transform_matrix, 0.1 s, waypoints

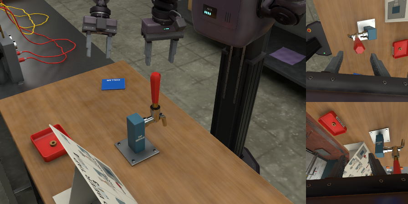R 538 -193 266, 47 40 -78, -82 53 -22, 52. L 491 46 327, 6 -4 -100, 90 -44 7, 62. Base. Camera 1106 616 812, -57 -55 -61, -70 71 0
right matrix: -0.328 -0.818 0.472 0.538 -0.746 0.531 0.402 -0.193 -0.580 -0.220 -0.784 0.266; gripper: 0.052
left matrix: 0.438 0.897 0.061 0.491 0.899 -0.436 -0.042 0.046 -0.011 0.073 -0.997 0.327; gripper: 0.062
base: 0.000 0.000 0.000

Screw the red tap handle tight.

right matrix: -0.327 -0.818 0.473 0.537 -0.747 0.531 0.401 -0.191 -0.579 -0.221 -0.785 0.266
left matrix: 0.443 0.858 0.260 0.454 0.896 -0.408 -0.178 0.073 -0.046 0.311 -0.949 0.347
